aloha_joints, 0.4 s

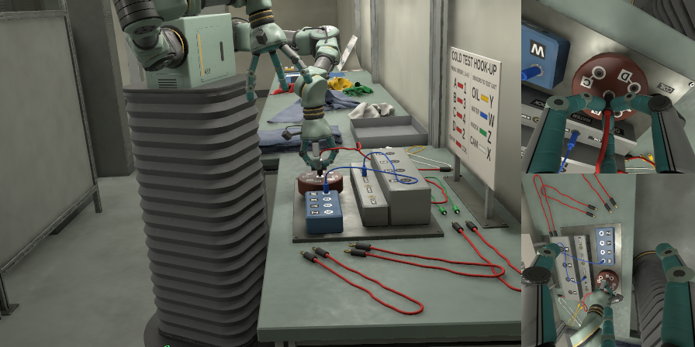R joints 120 56 -104 116 130 -106 -77, 475 -291 367, 26 -4 -97, -95 17 -26, 142, tips 0 -82 147, 71 41 147, -71 41 147. L joints 87 0 -110 85 107 -81 98, 476 -71 93, 7 -1 -100, -97 22 -7, 10, tips 0 12 132, 11 -7 132, -12 -7 132. Torso joints 456. Base. Camera 1059 -1486 561, -46 84 -29, 88 46 -8
[1.511, 0.007, -1.922, 1.482, 1.867, -1.414, 1.703, 0.07, 0.000, 0.012, 0.132, 0.011, -0.007, 0.132, -0.012, -0.007, 0.132, 2.103, 0.971, -1.811, 2.028, 2.264, -1.850, -1.350, 1.00, 0.000, -0.082, 0.147, 0.071, 0.041, 0.147, -0.071, 0.041, 0.147, 0.456, 0.000, 0.000, 0.000]

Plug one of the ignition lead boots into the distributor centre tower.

[1.478, 0.002, -1.932, 1.458, 1.840, -1.400, 1.687, 0.05, 0.000, -0.006, 0.118, -0.013, 0.008, 0.108, 0.012, 0.007, 0.109, 2.100, 0.970, -1.810, 2.023, 2.263, -1.849, -1.354, 1.00, 0.000, -0.082, 0.147, 0.071, 0.041, 0.147, -0.071, 0.041, 0.147, 0.456, 0.000, 0.000, 0.000]
